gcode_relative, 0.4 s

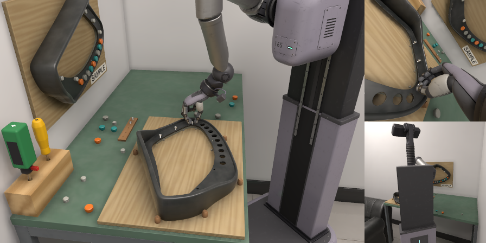R 344 -167 39, 0 0 -100, 79 -62 0, 7, tips 13 30 104, 20 50 105, 5 49 105, -8 34 53. Base. Camera 880 645 583, -45 -75 -49, -85 53 -1

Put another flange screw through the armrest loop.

G91 G1 X0.4 Y-0.5 Z4.4 A0.0 B0.0 C0.0 S12.3
M100 (index) 0.0 1.1 -0.1
M100 (middle) 0.0 0.9 -0.1
M100 (ring) 0.0 0.0 1.5
